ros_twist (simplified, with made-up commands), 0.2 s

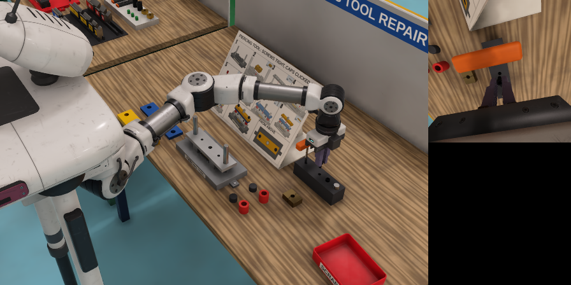R 851 -149 107, 0 -1 -100, 100 0 0, 11. Base. Camera -26 -871 1140, 42 62 -66, 82 -57 -1

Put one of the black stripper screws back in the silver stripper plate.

twist: {linear: {x: -0.044, y: 0.056, z: 0.200}, angular: {x: 0.00, y: -0.03, z: 0.15}}
gripper: {position: 0.000}
cmd_vel: {linear: {x: 0.000, y: 0.000}, angular: {z: 0.00}}
